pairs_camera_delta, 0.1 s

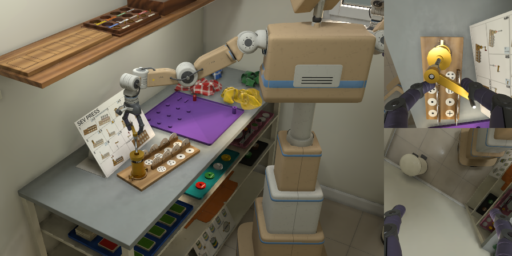R 913 -382 2238, 1 85 53, -100 0 2, 126, tips 0 -74 146, 0 74 147. L -258 9 1941, 0 85 53, -78 -33 53, 39, tips 0 28 146, 0 -27 147. Base. Camera 1285, 0 -85 -53

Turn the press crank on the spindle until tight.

R: position x=+0 y=+0 z=+0 rotation rx=+0.0 ry=+0.0 rz=+0.1 index index_x=+0 index_y=+0 index_z=+0 | L: position x=+13 y=-1 z=+3 rotation rx=+0.3 ry=+21.7 rz=+13.2 grip=-1 thumb thumb_x=+0 thumb_y=+0 thumb_z=+0 index index_x=+0 index_y=+0 index_z=+0 | base forward=+0 left=+0 turn_left=+0.0
